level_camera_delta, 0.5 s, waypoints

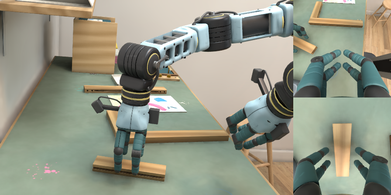R -1 362 665, 0 100 0, 11 0 99, 61, tips 19 -39 131, 19 39 131, -19 39 131, -19 -39 131. L 228 276 643, -20 77 61, 95 0 32, 4, tips 19 10 131, 19 -10 131, -19 -10 131, -19 9 131. Base. Camera 396, 3 31 95, 99 -10 0

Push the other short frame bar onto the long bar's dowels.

R501517500500500500501t500500500i500500500m500500500r500499500 L500500500500500500499t500500500i500500501m500500500r500500500
